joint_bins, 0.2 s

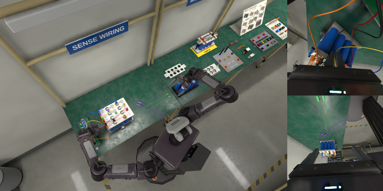R joints 32 146 -62 122 -19 68 46, 268 -417 286, 23 63 -74, -94 34 0, 110. L joints 96 43 -120 70 -40 58 63, 564 174 131, -13 -75 -65, 93 14 -35, 9. Torso joints 672. Base. Camera 140 320 1560, 21 -37 -91, -79 -61 7

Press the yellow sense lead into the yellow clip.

128 128 128 128 128 128 128 255 128 129 128 129 128 127 127 13 128 128 128 128
